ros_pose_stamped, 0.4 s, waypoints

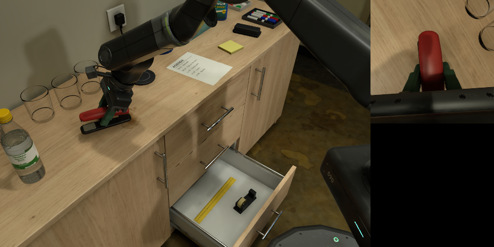R 712 -376 789, 51 0 -86, 31 -93 19, 36. Camera 539 345 1394, -7 -74 -67, -100 10 -1
pose: {position: {x: 0.7125, y: -0.3764, z: 0.7892}, orientation: {x: 0.947, y: 0.178, z: 0.262, w: 0.050}}
gripper: {position: 0.0360}

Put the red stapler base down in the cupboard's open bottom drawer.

pose: {position: {x: 0.6447, y: -0.3497, z: 0.8392}, orientation: {x: 0.947, y: 0.178, z: 0.263, w: 0.049}}
gripper: {position: 0.0005}
